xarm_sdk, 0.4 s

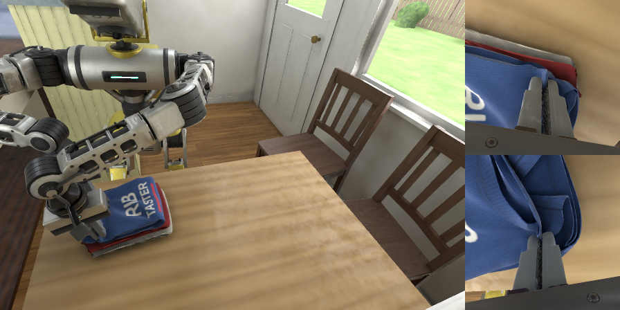R 346 -95 852, 1 16 -99, 16 -97 -16, 3. L 465 -51 855, -8 14 -99, 25 -96 -15, 4. Base. Camera 833 164 1395, -75 19 -64, 17 98 9
right.set_servo_cartesian([345.5, -94.9, 852.3, -171.0, -2.3, 9.2])
right.set_gripper_position(22)
left.set_servo_cartesian([465.0, -50.5, 854.8, -171.2, 2.1, 15.2])
left.set_gripper_position(35)
base.move(0.0, 0.0, 0.0)

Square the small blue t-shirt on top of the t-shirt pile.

right.set_servo_cartesian([346.2, -96.4, 860.3, -171.1, -2.2, 9.2])
right.set_gripper_position(7)
left.set_servo_cartesian([465.9, -51.8, 862.0, -171.2, 2.1, 15.1])
left.set_gripper_position(50)
base.move(0.0, -0.1, 0.0)
